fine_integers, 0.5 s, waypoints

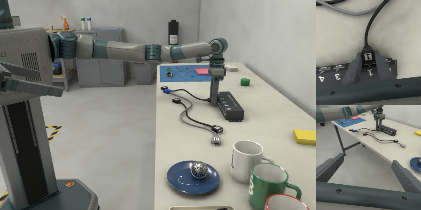R 566 -76 281, -9 90 -42, 99 2 -16, 128. L 608 694 27, -2 -2 -100, -71 71 0, 33. Camera 1268 -337 484, -66 65 -37, 71 71 -2
56576,-7624,28070,-15420,-14238,-8084,12800,60786,69431,2651,11958,-28789,133,3279

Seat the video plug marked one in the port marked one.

56875,-7353,27972,-15430,-14241,-8074,12800,60815,69343,2567,12074,-29002,32,129
